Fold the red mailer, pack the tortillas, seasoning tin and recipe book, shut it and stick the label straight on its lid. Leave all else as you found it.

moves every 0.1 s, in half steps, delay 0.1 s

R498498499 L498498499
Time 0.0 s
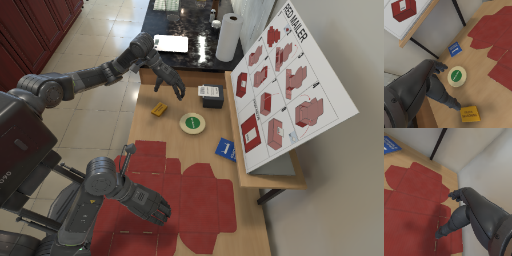C555 R482664287500600500595500468096t515488623i521606624m504606625r487607622l472604602e418666250 L488655401500600500405500532096t515512623i521394624m504394625r487393622l472396602e415660433

B499503495
B496511481
R498498499 L498498499 B493522463
B490531447
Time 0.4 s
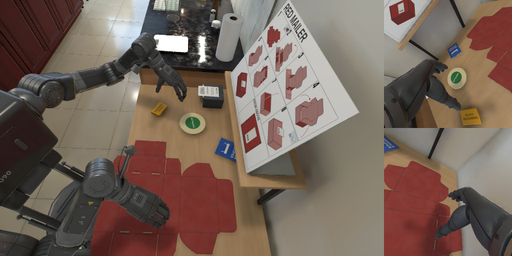C555 R481664285500600500593500464096t515488623i521606624m504606625r487607622l472604602e417666251 L490654399500600500407500536096t515512623i521394624m504394625r487393622l472396602e417660434

B489537438
B488540434
B489538438
B490533445
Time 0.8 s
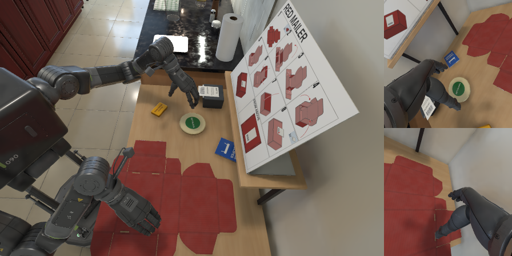C555 R475664282500600500586500449096t515488623i521606624m504606625r487607622l472604602e406666257 L504655392500600500414500552096t515512623i521394624m504394625r487393622l472396602e437660437

B493523459
B496512478
hold
hold
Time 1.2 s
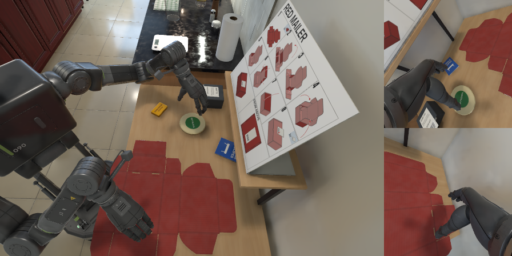C555 R471664279500600500580500440096t515488623i521606624m504606625r487607622l472604602e399667262 L512655386500600500420500560096t515512623i521394624m504394625r487393622l472396602e452659438

hold
hold
hold
hold
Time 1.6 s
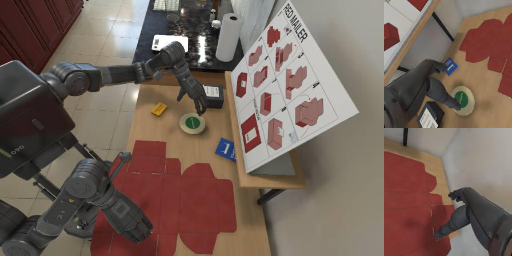C555 R471664278500600500580500440096t515488623i521606624m504606625r487607622l472604602e399666262 L511655385500600500420500560096t515512623i521394624m504394625r487393622l472396602e452660438

hold
hold
L474496488500498500500e491504505
L449498477e483500514
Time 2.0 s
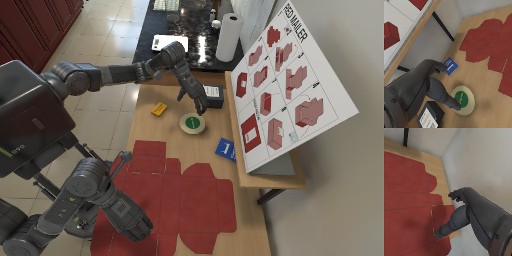C555 R471664278500600500580500440096t515488623i521606624m504606625r487607622l472604602e399666262 L512655385500600500420500560096t515512623i521394624m504394625r487393622l472396602e452660438

L418498463500496500500e475494526
L398498454500496500500e476494524
L387498449500494500500e480488524
L391504444500494500500e488478521
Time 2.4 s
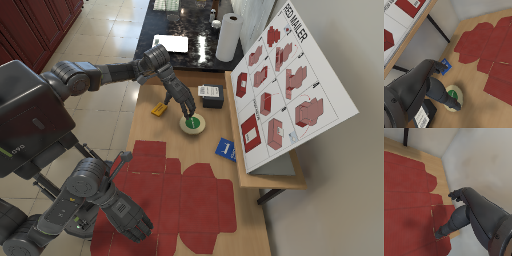C555 R471664278500600500580500440096t515488623i521606624m504606625r487607622l472604602e399666262 L498655379500600500418500558096t515512623i521394624m504394625r487393622l472396602e448659442

L426522440500492500500e499472517
L471540438500490500500
R500498500 L530552452499490502500
L578552474498492499500e511492496
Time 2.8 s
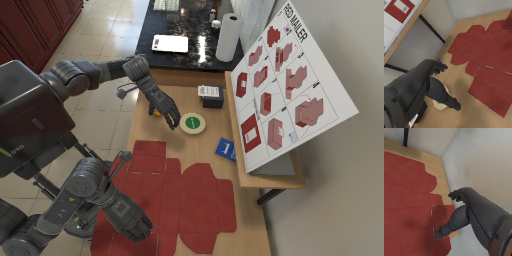C555 R471664278500600500580500440096t515488623i521606624m504606625r487607622l472604602e399666262 L483659368501600500415500553096t515512623i521394624m504394625r487393622l472396602e448653445

L606552489498494499500e510500492
L613550494498496499500e518490490
L615550493499496497500e525478487
L613550492499494497500e531484481
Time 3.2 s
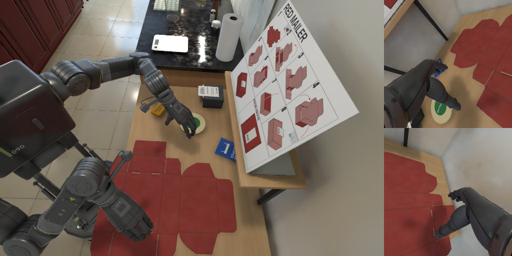C555 R471664279500600500580500440096t515488623i521606624m504606625r487607622l472604602e399666263 L503671364500600500413500549096t515512623i521394624m504394625r487393622l472396602e451650444

L613548492499494497500e535506465
L614548495499494497500e536534450
L615550493499494497500
L615550493499494497500
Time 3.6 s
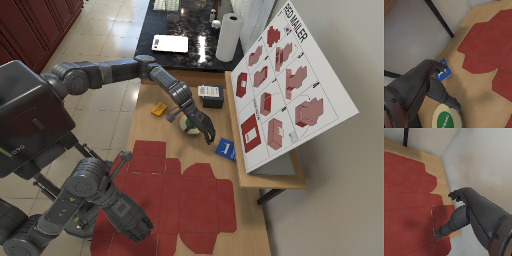C555 R471664278500600500580500440096t515488623i521606624m504606625r487607622l472604602e399666262 L525681363500600499411500546096t515512623i521394624m504394625r487393622l472396602e457650438

L611550493501494498500
L611548493502494496500
L611548493500496496500
L608548494500496496500
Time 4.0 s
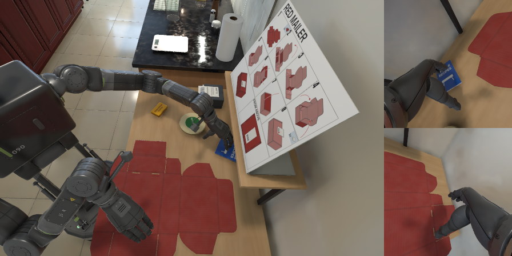C555 R471664278500600500580500440096t515488623i521606624m504606625r487607622l472604602e399666262 L547691362500600500409501542096t515512623i521394624m504394625r487393622l472396602e465659423

L590540495499496497500
L570528495501496498500
L538514498
L513504499
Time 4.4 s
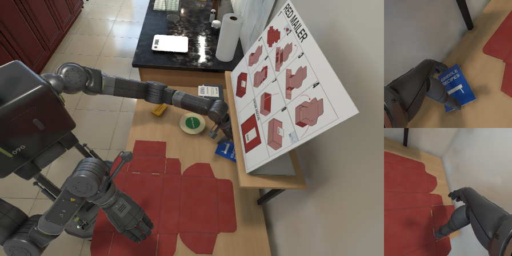C555 R471664278500600500580500440096t515488623i521606624m504606625r487607622l472604602e399666262 L564699361500600499408501540096t515512623i521394624m504394625r487393622l472396602e472661408

L500498500
hold
hold
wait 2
R496496498 L496494498
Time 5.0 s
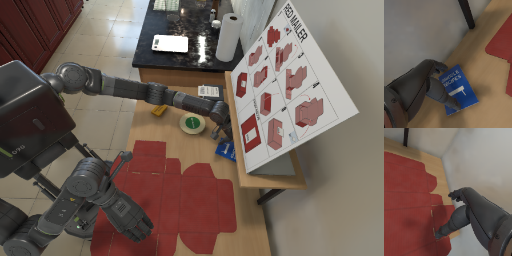C555 R471664278500600500580500440096t515488623i521606624m504606625r487607622l472604602e399666263 L565700361501600499408501540096t515512623i521394624m504394625r487393622l472396602e473660406

Re501494494 L496492498
hold
R496498498
hold
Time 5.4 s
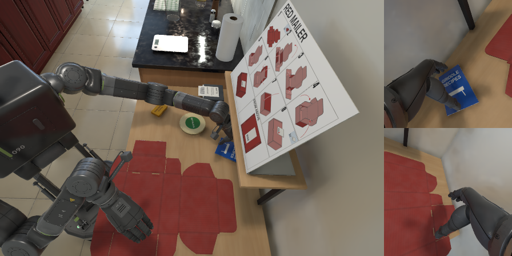C555 R471664278500600500580500440096t515488623i521606624m504606625r487607622l472604602e399666262 L565699361501600499408501540096t515512623i521394624m504394625r487393622l472396602e473660406

hold
Lt500501500i500498500
Lt500507497i500492496m500495498r500498499
Lt498514492i500486492m500487492r500491495l500495497
Lt500520488i500480487m500484489r500488492l499491494
Lt500518487i500481485m500485488r500480486l498484486
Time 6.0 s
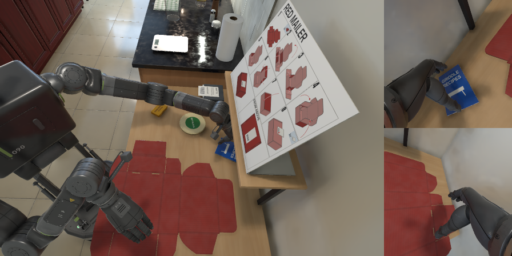C555 R471664278500600500580500440096t515488623i521606624m504606625r487607622l472604602e399666261 L565699361501600499408501540096t515518621i521390622m504389623r487391620l472395602e473660406

Lt500511490i500488489l498484484
Lt500505494i500494493m500491493
Lr500496496
Ll499495495
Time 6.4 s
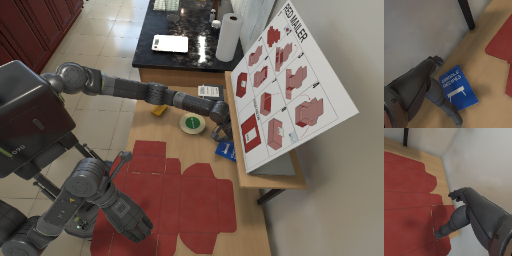C555 R471664278500600500580500440096t515488623i521606624m504606625r487607622l472604602e399666261 L565699361501600499408501540096t514536607i521371608m504373611r487371607l471379589e473660406

L497508501t500499501i500501501m500501501r500501500l499498498
L498526504t500496503i500503502m500503502
L498544504t500496504i500504504m500504504r500504503l501502503
L497550501499500497500t500497502i500501501m500501500
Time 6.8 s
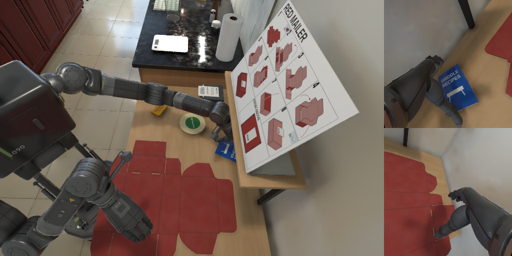C555 R471664278500600500580500440096t515488623i521606624m504606625r487607622l472604602e399666261 L565701362501600500408501540096t515535608i521372608m504371609r487371606l470376585e472661406

L497542501t500500501i500500501m500501502r500501501
L496522498t500500499i500501500m500501500r500500501
L498504499500500500500t500497502i500503502m500502502
Lt501500500i500501501m500501500
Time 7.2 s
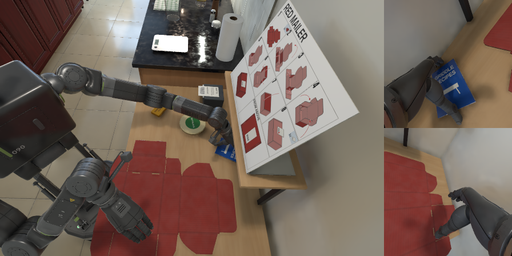C555 R471664278500600500580500440096t515488623i521606624m504606625r487607622l472604602e399666261 L565710362502600499408502540096t515533610i521373610m504373611r487373608l470378587e471664405

Lt500497502i500502501r500506504l501504504
Lt500497502i500502501m500501500
Lt500495503i500503502m500501501r500505504l501504504
Lt500497502i500501501
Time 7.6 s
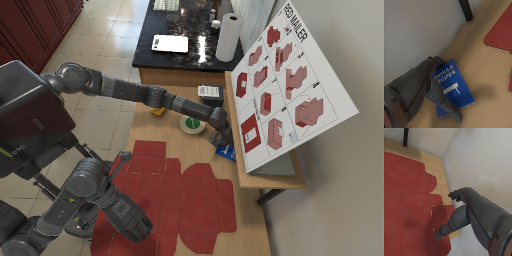C555 R471664278500600500580500440096t515488623i521606624m504606625r487607622l472604602e399666261 L565710362502600499408502540096t515531611i521376611m504374612r487377611l471381590e471664404

hold
Lm500501500
Lt500498501i500501500m500501500r500501500
hold
Lt500497502
Lt500498501
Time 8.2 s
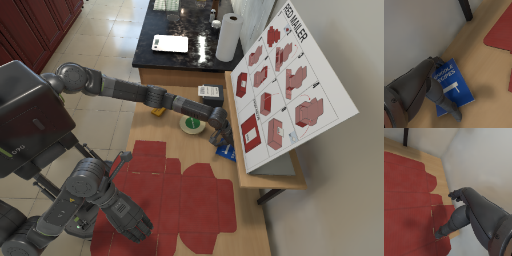C555 R471664278500600500580500440096t515488623i521606624m504606625r487607622l472604602e399666262 L565710362502600499408502540096t515528612i521378613m504376613r487380613l472383592e471664404

hold
Lt500499501
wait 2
Lt500500501i500499500m500499500r500499500l500499500
Lt500503498i500496498m500497498r500495497l499496496
Lt500506495i500493495m500495496r500491493l498493493
Lt500506495i500493495m500495496l498493492
Lt500505495m500496497r500494494l499496495
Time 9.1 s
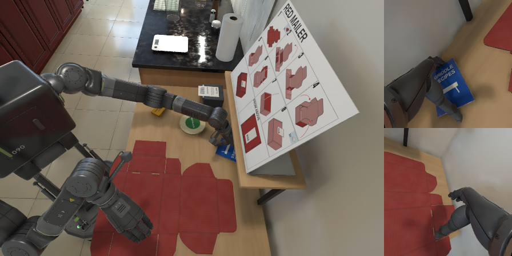C555 R471664278500600500580500440096t515488623i521606624m504606625r487607622l472604602e399666262 L565710362502600499408502540096t515531612i521376612m504374612r487377611l471381591e471664404

Ll499498497
L496474500t500498502i500501501m500500501r500501501l500501501
L496438498t500494505i500503502m500502501
L496428498t500499500i500501501m500501500
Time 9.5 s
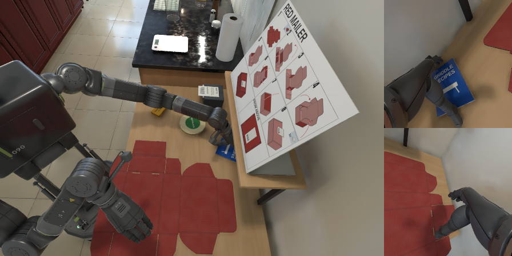C555 R471664278500600500580500440096t515488623i521606624m504606625r487607622l472604602e399666262 L565709362502600499408502540096t515536606i521370607m504370608r487370605l469376584e471664405

L496452498t500498501i500503502m500502501
Lt500502499i500500501
Lt500499501i500501501m500500501
Lt500496503i500503502m500501501
